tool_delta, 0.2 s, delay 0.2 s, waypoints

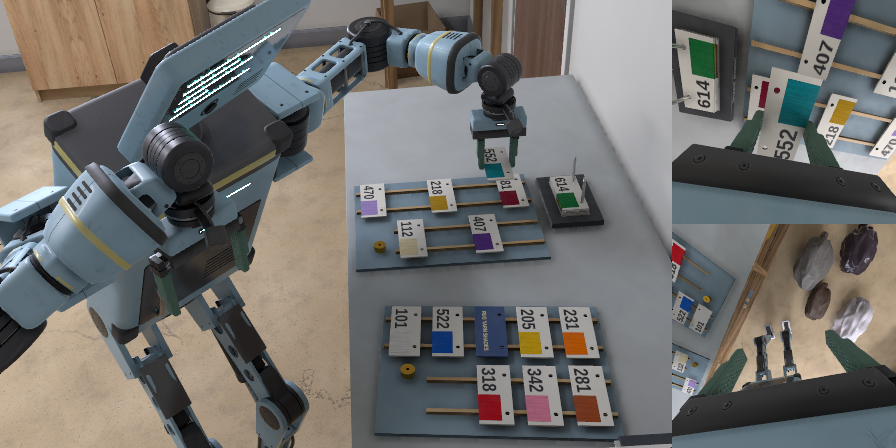R -244 725 861, 0 100 0, -72 0 -70, 110. L 263 973 1498, 0 100 0, -100 0 0, 55. Base. Camera 1088, -5 59 80, 100 9 0

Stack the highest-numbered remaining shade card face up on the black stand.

R500500499 L512404500501499499493 B500500499
